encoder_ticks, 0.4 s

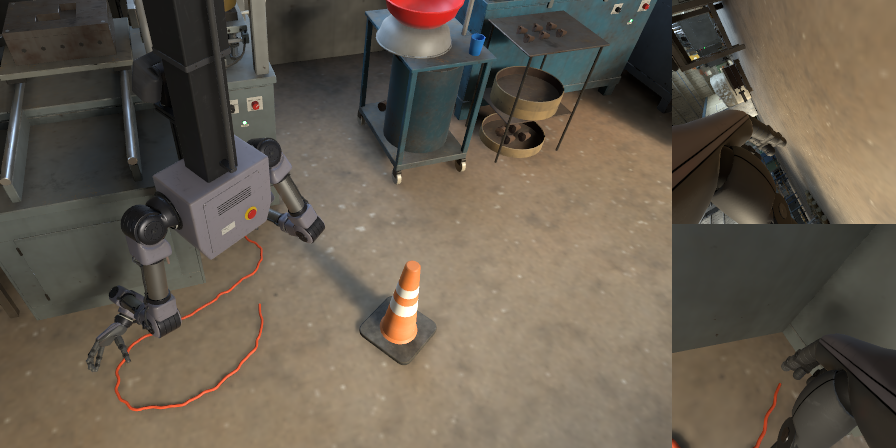R joints -30 13 109 7 -42 6, 305 -330 336, 0 0 -100, 100 0 0, 96, tips 15 -12 123, 26 105 124, 5 106 125, -16 106 122, -40 102 103. L joints -16 11 86 127 98 -150, 144 448 310, -79 51 -33, -58 -81 14, 96, tips 15 12 123, 26 -105 124, 5 -106 125, -16 -106 122, -40 -102 103. Torso joints 100. Base. Camera -993 642 2003, 44 -53 -72, -75 -66 4
1709,2191,3289,2132,1571,2117,96,15,-12,123,26,105,124,5,106,125,-16,106,122,-40,102,103,1864,2172,3031,3489,3164,343,96,15,12,123,26,-105,124,5,-106,125,-16,-106,122,-40,-102,103,100,0,0,2048

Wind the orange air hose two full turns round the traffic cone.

1706,2190,3275,2101,1599,2139,96,15,-12,123,26,105,124,5,106,125,-16,106,122,-40,102,103,1864,2172,3030,3489,3164,342,96,15,12,123,26,-105,124,5,-106,125,-16,-106,122,-40,-102,103,100,0,0,2048
